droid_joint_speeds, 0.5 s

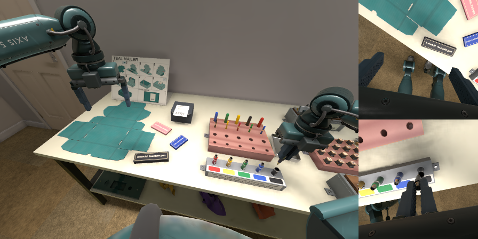R joints 115 97 -114 125 -92 92 -128, 308 -414 138, 1 0 -100, -39 -92 0, 9. L joints 108 30 -92 83 -75 99 -126, 506 139 281, 0 0 -100, 0 -100 0, 110. Torso joints 336. Base. Camera 113 -16 514, 76 -14 -64, -19 -98 0

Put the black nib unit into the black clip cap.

[-0.01, 0.06, -0.02, 0.04, -0.04, -0.01, -0.01, 1.00, 0.00, 0.00, 0.00, 0.00, 0.00, 0.00, 0.00, 0.00, 0.000, 0.000, 0.000, 0.000]
